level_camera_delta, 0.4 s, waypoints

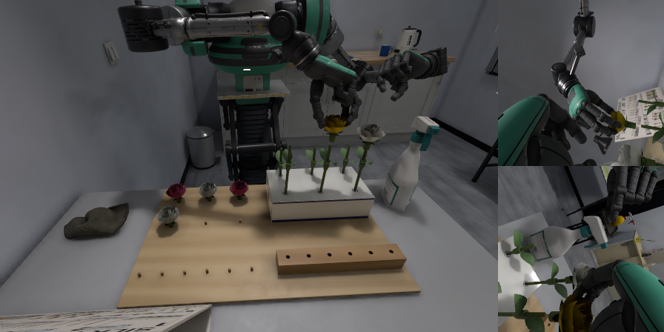R 185 199 487, 11 91 -41, 97 0 25, 43, tips 15 17 124, 24 75 125, 6 76 126, -11 43 55, -22 42 50. L 339 164 573, -45 45 -77, 83 53 -17, 10, tips 15 -29 124, 15 -65 125, 6 -43 74, -10 -40 66, -22 -39 59. Base. Camera 1272, -1 54 84, 100 3 0

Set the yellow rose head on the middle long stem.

R503511501504500505485t502527493i498486497m500485495r500500500l501499500 L500500500500500500499t500500500i500500500m500500500r500500500l501500499 B500500500
